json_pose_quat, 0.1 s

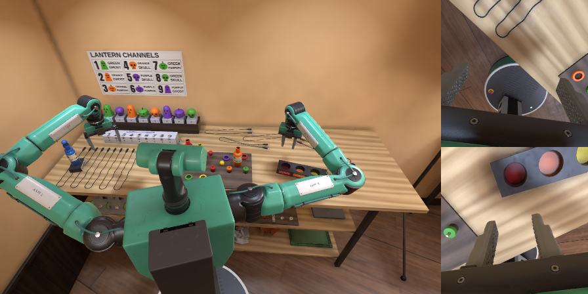R 421 -581 213, 0 -1 -100, -62 -78 1, 43. L 558 308 303, 0 0 -100, 29 -96 0, 110. Base. Camera -415 -48 1010, 74 -15 -65, -22 -97 -2
{"right": {"position": [0.421, -0.581, 0.213], "rotation": [0.006, 0.945, -0.328, 0.000], "gripper": 0.043}, "left": {"position": [0.558, 0.308, 0.303], "rotation": [0.001, 0.989, 0.149, -0.001], "gripper": 0.110}, "base": [0.000, 0.000, 0.000]}

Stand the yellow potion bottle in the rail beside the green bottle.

{"right": {"position": [0.448, -0.521, 0.211], "rotation": [0.001, 0.954, -0.299, -0.002]}, "left": {"rotation": [0.002, 0.989, 0.149, -0.001]}}
